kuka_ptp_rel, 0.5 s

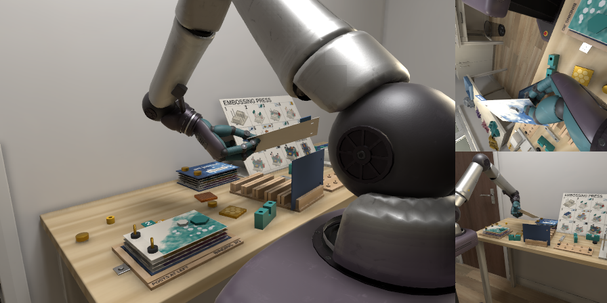R joints 7 46 0 82 -39 99 -75, 421 -210 179, -47 -88 -1, -48 27 -83, 0, tips 15 41 124, 24 52 125, 6 52 125, -10 42 56, -22 41 51. Torso joints 627. Base. Camera -23 296 298, 71 -67 -21, -69 -72 -3

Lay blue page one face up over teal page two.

PTP_REL {A1 -0.36, A2 -1.54, A3 -3.04, A4 -1.27, A5 7.25, A6 0.31, A7 16.65}
